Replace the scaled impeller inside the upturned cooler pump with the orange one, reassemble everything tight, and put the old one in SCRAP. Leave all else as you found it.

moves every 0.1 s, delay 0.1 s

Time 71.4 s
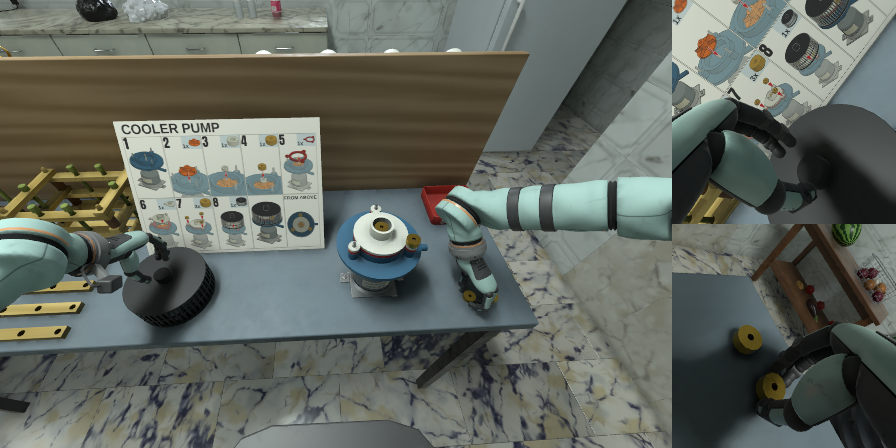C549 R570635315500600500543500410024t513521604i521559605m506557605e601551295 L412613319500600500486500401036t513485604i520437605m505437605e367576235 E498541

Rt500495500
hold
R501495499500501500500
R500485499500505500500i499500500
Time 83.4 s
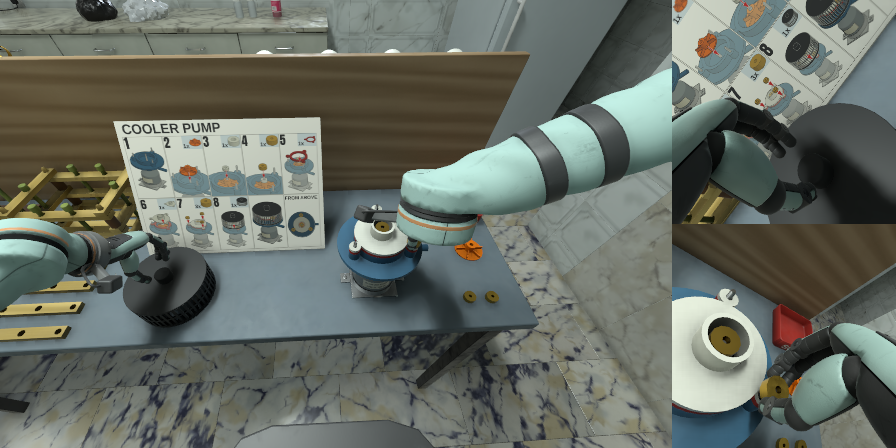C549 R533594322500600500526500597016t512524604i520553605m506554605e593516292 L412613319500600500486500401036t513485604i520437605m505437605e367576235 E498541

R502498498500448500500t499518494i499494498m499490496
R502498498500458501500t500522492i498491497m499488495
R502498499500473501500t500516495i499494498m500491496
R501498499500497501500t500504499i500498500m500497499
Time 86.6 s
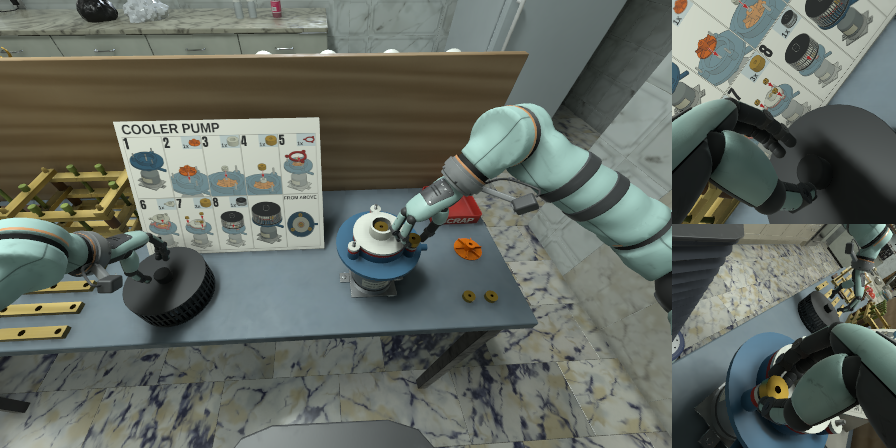C549 R533594322500600500406500467016t514525604i519553605m505554604e606570287 L412613319500600500486500401036t513485604i520437605m505437605e367576236 E498541

R499499499500450500500t501522492i499490497m500489496
R499498499500446500500t500525490i499488496m500488495
R499498498501446500500t501528488i498487495m500486494
R499498498501445499500t501529487i498487495
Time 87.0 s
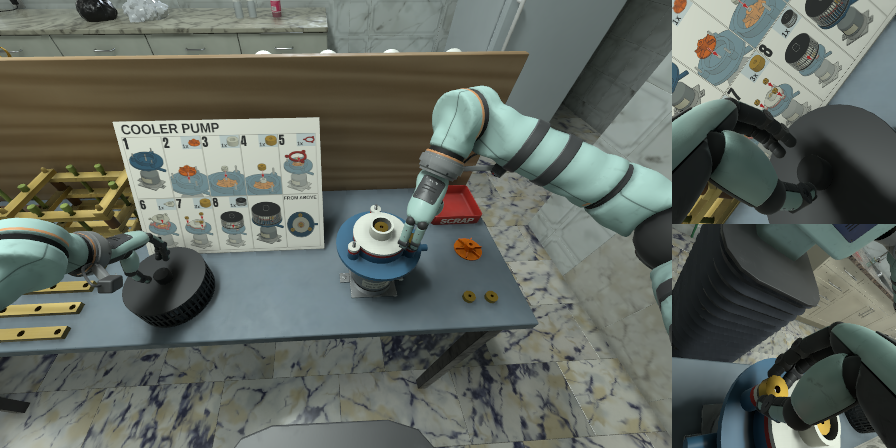C549 R533594322499600500456500410015t514525604i520552604m505553604e595557298 L412613319500600500487500401036t513485604i520437605m505437605e367576235 E498541

R499498498500445499500t500528488i498488496
R499498498500445499500t500526489i498490497m498488495
R499498498500445499500t499524490i498491497m498489496
R500498498500446499500t498522492i498492497m499490496
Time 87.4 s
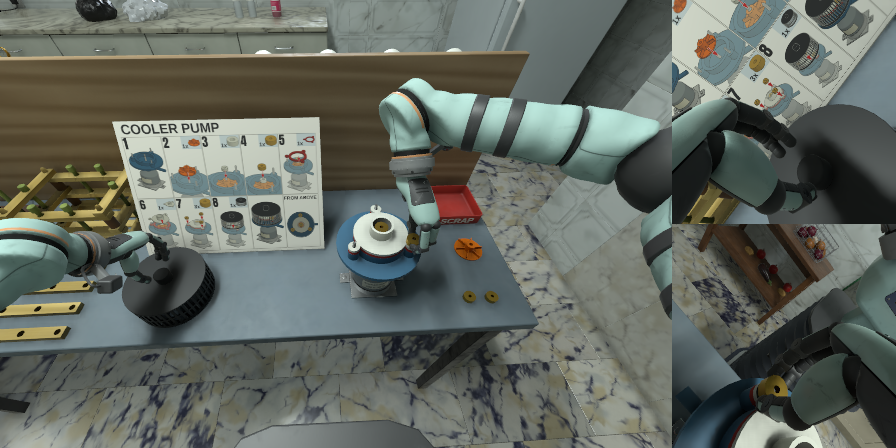C549 R533594322500600500538500407015t515525604i520553605m505553604e581539304 L412613319500600500487500401036t513485604i520437605m505437605e367576235 E498541

R500498497500446500500t497519493m500491497
R499498497500445500500t497518494i499493498m500492497
R500498497500445499500t497517494e486476497
R500498497501445499500t496516495
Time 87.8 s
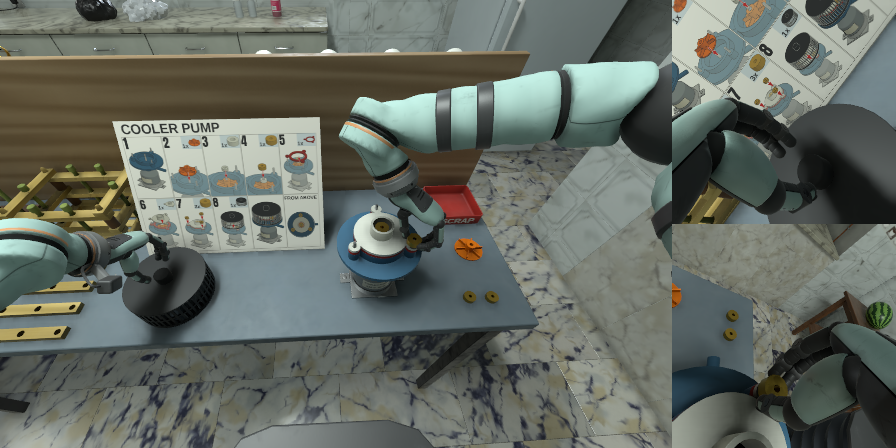C549 R533594322500600500594500465016t515525604i520553605m505554605e573525303 L412613319500600500486500401036t513485604i520437605m505437605e367576235 E498541

R500499498500445500500
R501498498500445500500t496517494i499491497
R501498497500446499500t497518494m500490496
R501499497500445499500t498518493e524492489
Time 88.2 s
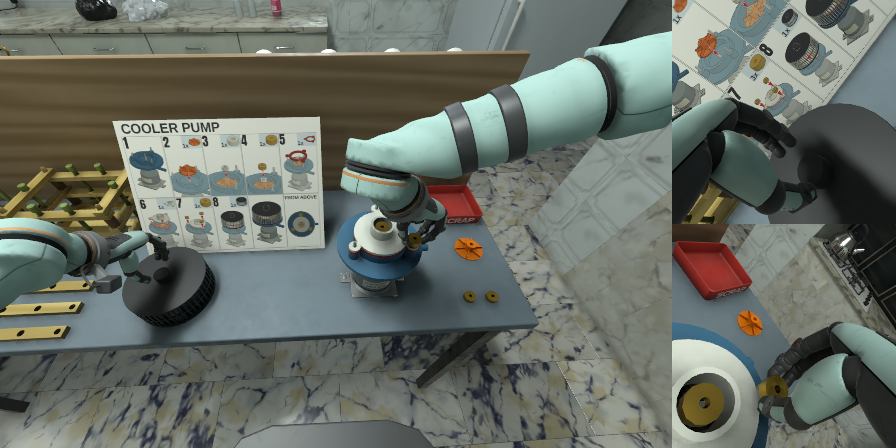C549 R533593322500600500589500546016t513525604i520553605m505555605e577517299 L412613319500600500486500401036t513485604i520437605m505437605e367576235 E498541

R501499498500445500500t499519493m499489495
R502498498500446501500
R502498498500445500500
R502499498500445500500t500520492i498491497m500488495
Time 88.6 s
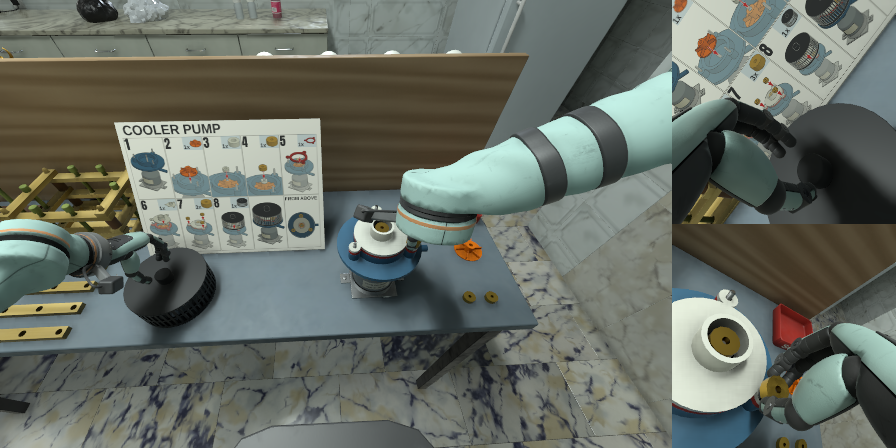C549 R532594322500600500526500597016t512525604i520553605m505555605e593517292 L412614320500600500486500401036t513485604i520437605m505437605e367577235 E498541

R502499498500448500500
R502498499501458501500t501520492
R502498499501471501500m499487495
R502498499500485500500
